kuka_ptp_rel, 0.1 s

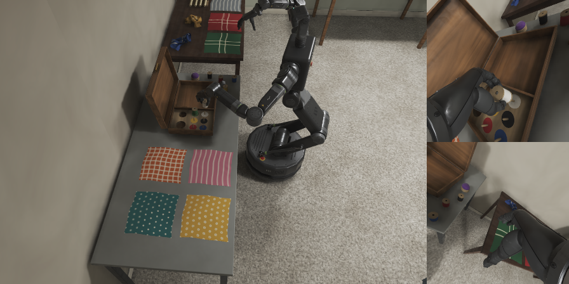R joints 129 75 -102 120 -92 75 -143, 421 -301 1123, 0 1 -100, 98 17 0, 96, tips 15 -12 123, 21 106 124, 4 106 125, -13 107 122, -28 104 102. L joints 47 65 -38 96 76 -64 -4, 511 365 937, 0 0 -100, -91 42 0, 28, tips 15 -24 124, 24 -68 125, 6 -66 125, -10 -42 56, -22 -42 51. Torso joints 294. Base. Camera -55 1702 2336, 22 -58 -78, -94 -34 -2

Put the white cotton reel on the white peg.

L: PTP_REL {A1 0.08, A2 0.00, A3 0.06, A4 -0.23, A5 0.14, A6 -0.08, A7 -0.25}
L: GRIP(13.7)
